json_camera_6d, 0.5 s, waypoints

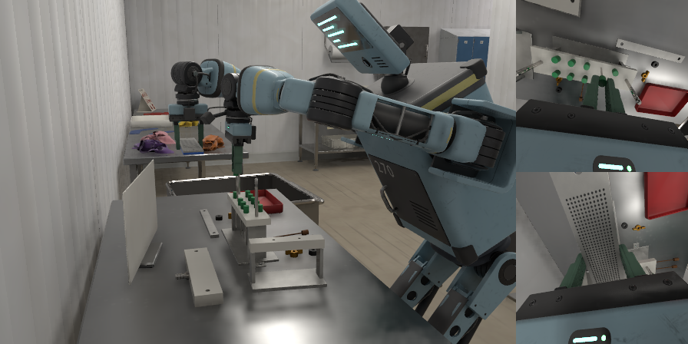R -205 -81 1363, 0 97 22, 97 -6 23, 56. L -55 -10 1191, -4 98 22, -24 -22 95, 13. Base. Camera 449, -1 -98 -22
{"right": {"position": [-0.205, -0.081, 1.363], "rotation": [-0.239, -0.215, 0.947, 0.971, -0.057, 0.232], "gripper": 0.056}, "left": {"position": [-0.055, -0.010, 1.191], "rotation": [-0.969, 0.018, -0.245, -0.243, -0.219, 0.945], "gripper": 0.013}, "base": [0.000, 0.000, 0.000]}

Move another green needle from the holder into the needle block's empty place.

{"right": {"position": [-0.204, -0.083, 1.362], "rotation": [-0.239, -0.215, 0.947, 0.971, -0.056, 0.233], "gripper": 0.046}, "left": {"position": [-0.051, 0.052, 1.205], "rotation": [-0.967, -0.015, -0.253, -0.243, -0.226, 0.943], "gripper": 0.010}, "base": [0.000, 0.000, 0.000]}
